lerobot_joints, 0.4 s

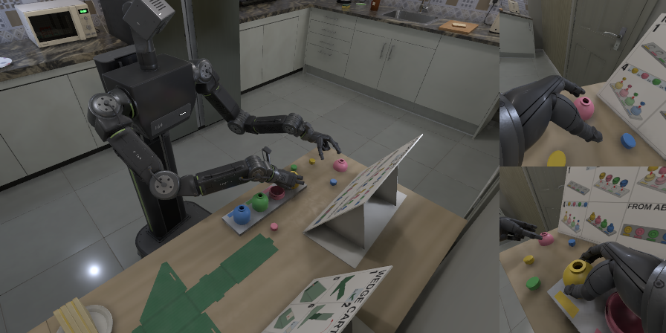R joints 52 4 -61 72 46 -42 59, 573 167 50, -14 69 -71, 98 20 0, 49, tips 20 10 104, 22 71 105, 7 73 105, -8 36 47, -18 35 43. L joints 17 24 2 96 3 -55 89, 633 373 70, 74 -32 -59, -40 -92 0, 75, tips 13 5 104, 20 -81 107, 5 -84 105, -9 -34 55, -18 -32 50. Torso joints 711. Base. Camera 939 -577 796, -46 61 -65, 79 61 0
{"right_j1.pos": 51.6, "right_j2.pos": 4.4, "right_j3.pos": -61.4, "right_j4.pos": 72.0, "right_j5.pos": 46.0, "right_j6.pos": -41.7, "right_j7.pos": 58.6, "right_grip.pos": 61, "right_thumb_x.pos": 19.7, "right_thumb_y.pos": 9.8, "right_thumb_z.pos": 104.5, "right_index_x.pos": 22.0, "right_index_y.pos": 70.7, "right_index_z.pos": 105.4, "right_middle_x.pos": 6.7, "right_middle_y.pos": 72.8, "right_middle_z.pos": 104.8, "right_ring_x.pos": -8.3, "right_ring_y.pos": 36.1, "right_ring_z.pos": 46.9, "right_little_x.pos": -18.2, "right_little_y.pos": 34.8, "right_little_z.pos": 42.9, "left_j1.pos": 17.0, "left_j2.pos": 23.9, "left_j3.pos": 2.1, "left_j4.pos": 96.3, "left_j5.pos": 2.6, "left_j6.pos": -55.2, "left_j7.pos": 89.1, "left_grip.pos": 94, "left_thumb_x.pos": 12.5, "left_thumb_y.pos": 5.5, "left_thumb_z.pos": 104.1, "left_index_x.pos": 19.8, "left_index_y.pos": -81.0, "left_index_z.pos": 106.7, "left_middle_x.pos": 5.1, "left_middle_y.pos": -84.2, "left_middle_z.pos": 105.0, "left_ring_x.pos": -8.5, "left_ring_y.pos": -34.1, "left_ring_z.pos": 55.4, "left_little_x.pos": -18.0, "left_little_y.pos": -32.4, "left_little_z.pos": 50.3, "t1.pos": 710.5, "forward.pos": 0.0, "left.pos": 0.0, "turn_left.pos": 0.0}

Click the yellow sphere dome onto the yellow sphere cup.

{"right_j1.pos": 51.9, "right_j2.pos": 4.1, "right_j3.pos": -61.5, "right_j4.pos": 71.8, "right_j5.pos": 45.9, "right_j6.pos": -43.0, "right_j7.pos": 59.1, "right_grip.pos": 44, "right_thumb_x.pos": 19.3, "right_thumb_y.pos": 17.7, "right_thumb_z.pos": 104.5, "right_index_x.pos": 21.5, "right_index_y.pos": 66.7, "right_index_z.pos": 105.3, "right_middle_x.pos": 7.1, "right_middle_y.pos": 67.7, "right_middle_z.pos": 104.8, "right_ring_x.pos": -8.3, "right_ring_y.pos": 36.2, "right_ring_z.pos": 46.6, "right_little_x.pos": -17.7, "right_little_y.pos": 34.0, "right_little_z.pos": 43.6, "left_j1.pos": 19.4, "left_j2.pos": 24.6, "left_j3.pos": 1.8, "left_j4.pos": 89.9, "left_j5.pos": 4.0, "left_j6.pos": -51.1, "left_j7.pos": 87.9, "left_grip.pos": 94, "left_thumb_x.pos": 12.4, "left_thumb_y.pos": 5.5, "left_thumb_z.pos": 104.1, "left_index_x.pos": 20.3, "left_index_y.pos": -84.4, "left_index_z.pos": 106.2, "left_middle_x.pos": 5.2, "left_middle_y.pos": -84.1, "left_middle_z.pos": 105.0, "left_ring_x.pos": -8.6, "left_ring_y.pos": -34.2, "left_ring_z.pos": 54.7, "left_little_x.pos": -17.8, "left_little_y.pos": -32.4, "left_little_z.pos": 50.4, "t1.pos": 709.5, "forward.pos": 0.0, "left.pos": -0.1, "turn_left.pos": 0.0}
